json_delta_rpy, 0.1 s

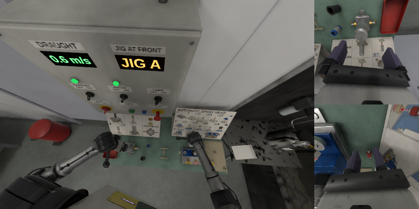R 401 -197 41, 4 -9 -99, 92 40 0, 36. L 196 264 246, 0 0 -100, 0 100 0, 94. Base. Camera 219 20 939, 41 14 -90, 32 -95 0

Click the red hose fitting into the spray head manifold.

{"right": {"position": {"x": 0.1, "y": -0.2, "z": -1.5}}}
